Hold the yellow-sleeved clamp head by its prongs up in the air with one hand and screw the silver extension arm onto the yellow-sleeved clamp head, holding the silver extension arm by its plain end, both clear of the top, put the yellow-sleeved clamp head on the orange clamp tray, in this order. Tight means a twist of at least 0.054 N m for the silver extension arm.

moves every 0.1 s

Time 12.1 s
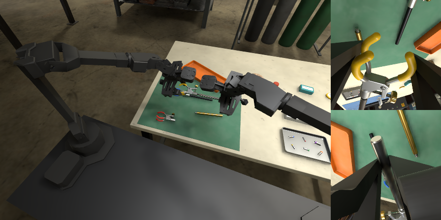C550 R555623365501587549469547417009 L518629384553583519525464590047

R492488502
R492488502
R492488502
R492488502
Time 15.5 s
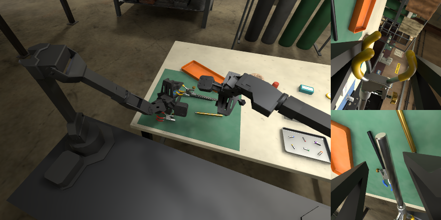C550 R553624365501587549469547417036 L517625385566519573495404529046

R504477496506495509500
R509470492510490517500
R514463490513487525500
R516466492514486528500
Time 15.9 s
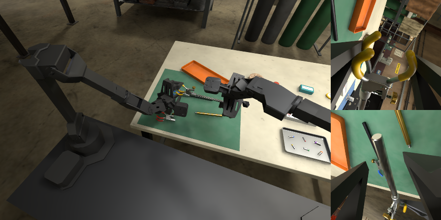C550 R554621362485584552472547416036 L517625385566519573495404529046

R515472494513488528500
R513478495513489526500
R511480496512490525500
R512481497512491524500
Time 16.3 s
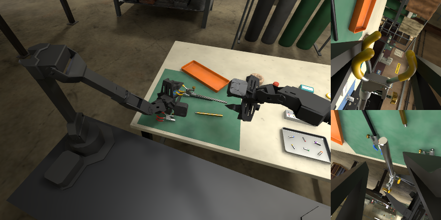C550 R558618360456570555474549417036 L517625385566519573495404529046

R512484499510492523500
R511487501508494523500
R510490503507494523500
R509490503506494523500
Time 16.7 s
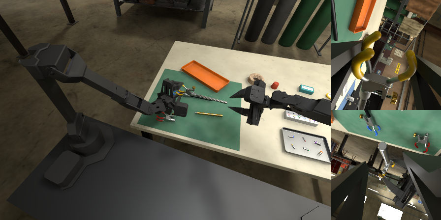C550 R560619359438557554475552418036 L517625385566519573495404529046

R509492503506494523500
R508496504506492524500
R507499505507489527500
R506498507509488528500
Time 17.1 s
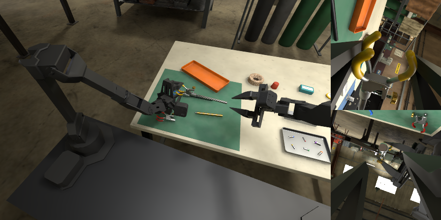C550 R562619359422538550473552419036 L517625385566519573496404529046

R506493509509490524500
R504490509507493518500
hold
hold
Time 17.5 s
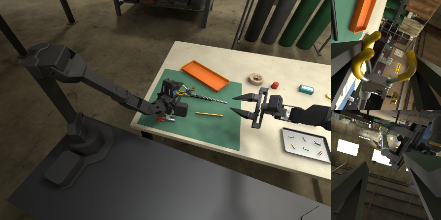C550 R563620361410514542470550419036 L517625385566519573496404529046

R501488505504500503500
hold
hold
R499491505504501501500
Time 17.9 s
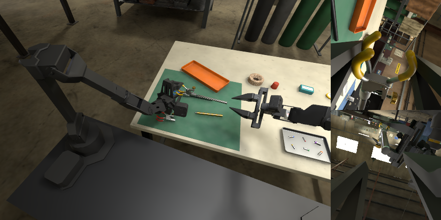C550 R563620361410513541470551419036 L517626385566519573496404529046

R496494505505500501500
R491497508507501502500
R485499510509500503491
R481498511508500503500
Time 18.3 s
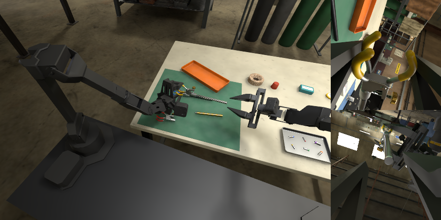C550 R561622363410510543469555422036 L517626385566519573496404529046

R480496510506500503489
R484492509
R489491507502500502500
R493490505
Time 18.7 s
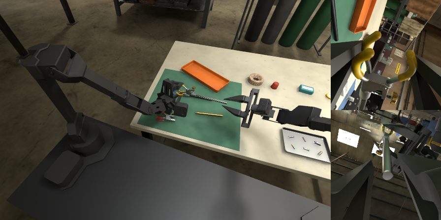C550 R557623365410508543468556423025 L517626385566519573496404529046

hold
hold
hold
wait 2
R496489500502500502475
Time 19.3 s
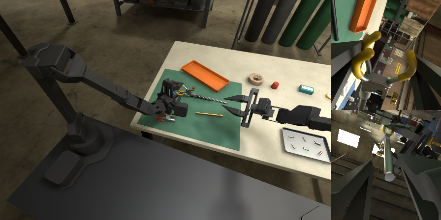C550 R557623365410509543468556423023 L517626385566519573496404529046

R495488499
hold
R495488499500500503500
R495488498487501509500
R495488498471502517500
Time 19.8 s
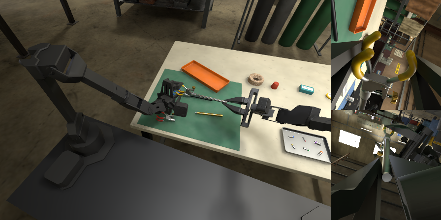C550 R557623366411508544466552421009 L517626385566519573495404529046

R495488498455503525500
R495488498445504529500
R496488498441504532500
R496488499439505532500
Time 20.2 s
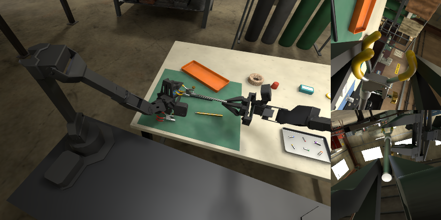C550 R557624365410509544456488411009 L517625386565519573495404529046

R496488499439505533500
R497488500439505533500
R497488500439505533500
R498488500439505532500
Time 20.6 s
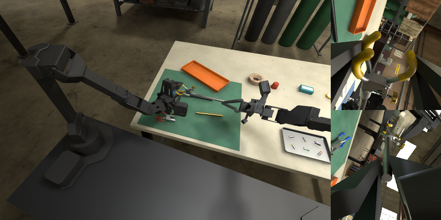C550 R556623365410508543469419451009 L517626386565519573495404529046

R498489500439505532500
R499489500438505532500
R499489500438505532500
R498489500438505532500
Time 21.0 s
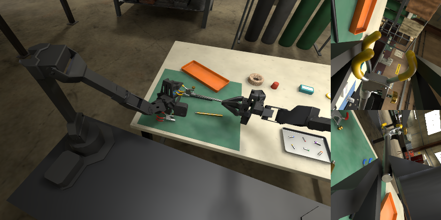C550 R556623365410508543497401513009 L517626386565519573496404529046

R498489500439505532500
R498489500439505532500
R498489500439505532500
R498490500439505532500
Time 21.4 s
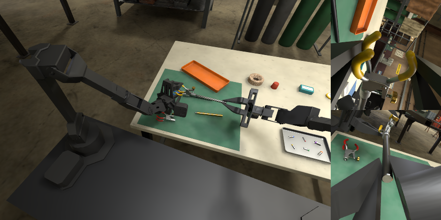C550 R556623365410508544531441574009 L517626386565519573496404529046

R498490500439505532500
R498490500438505532500
R497490500438505532500
R497490500438505532500
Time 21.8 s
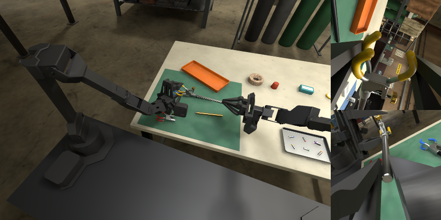C550 R556623365410508544544519588009 L517626385565519573496404529046

R497490499439505532500
R497490499439505532500
R497489499439505532500
R497489499438505533500
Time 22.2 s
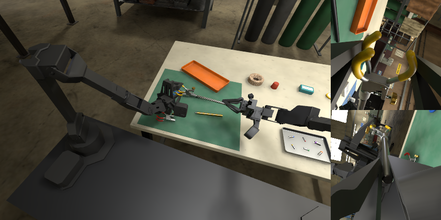C550 R557623365411508544526590536008 L517626385566519573496404529046

R497488499438504533500
R497488499440504532500
R496488500444504530500
R496487500452504527500
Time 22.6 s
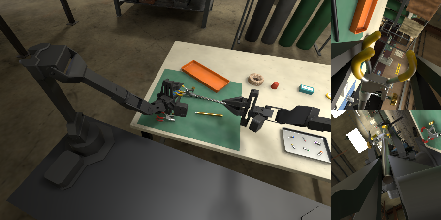C550 R556624365410509544492593465008 L517626385565519573496404529046

R497487501468503519500
R497487501
hold
R497487501500500503500
